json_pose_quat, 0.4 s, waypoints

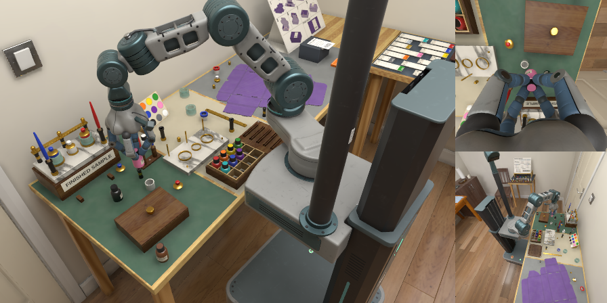R 450 317 942, 0 0 -100, 64 77 1, 15, tips 0 -17 156, 17 0 157, 0 17 157, -17 0 156. Base. Camera -266 662 1595, 53 -53 -67, -73 -68 -3
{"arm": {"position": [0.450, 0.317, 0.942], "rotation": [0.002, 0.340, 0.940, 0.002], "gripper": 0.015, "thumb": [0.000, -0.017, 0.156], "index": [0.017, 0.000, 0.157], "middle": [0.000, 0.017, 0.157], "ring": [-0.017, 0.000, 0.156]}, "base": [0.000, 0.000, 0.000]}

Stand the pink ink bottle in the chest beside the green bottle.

{"arm": {"position": [0.396, 0.179, 0.941], "rotation": [-0.001, 0.339, 0.941, -0.002], "gripper": 0.000, "thumb": [0.000, -0.004, 0.150], "index": [-0.003, 0.000, 0.145], "middle": [0.000, -0.003, 0.145], "ring": [0.003, 0.000, 0.146]}}
